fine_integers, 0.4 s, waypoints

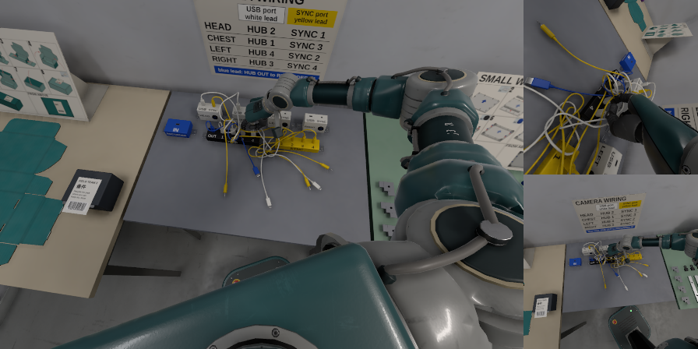R 577 -175 81, 18 -28 -94, 43 89 -18, 0, tips 33 78 94, 28 112 120, 5 40 64, -10 37 59, -22 37 55. Base. Head -18 65. Camera 109 -23 741, 39 -13 -91, -31 -95 0
57661,-17453,8055,6043,28145,-3442,0,3275,7815,9432,2832,11206,12011,527,3998,6405,-1005,3742,5900,-2222,3748,5494,0,0,0,-3164,11423

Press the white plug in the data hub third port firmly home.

57482,-17706,7202,6005,28169,-3771,0,3275,7808,9429,3033,10683,12227,527,3988,6382,-1010,3714,5871,-2207,3749,5491,1,-1,-4,-3161,11422
